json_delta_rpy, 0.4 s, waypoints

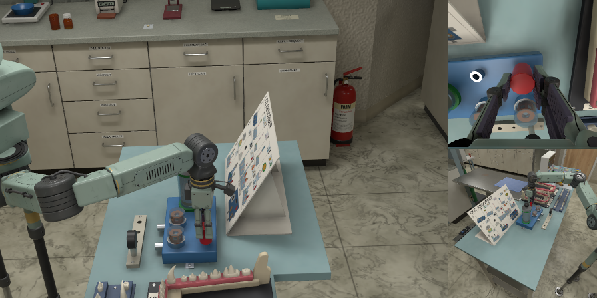R 745 179 92, 0 0 -100, 43 -91 0, 34. Base. Camera 1444 -910 1090, -43 75 -50, 87 49 -3

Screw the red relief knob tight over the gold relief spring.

{"arm": {"position": {"x": 0.8, "y": -0.1, "z": -0.1}, "rotation": {"roll": -0.1, "pitch": 0.0, "yaw": -53.8}, "grip": 0.26}, "base": {"forward": 0.1, "left": 0.0, "turn_left": 0.0}}
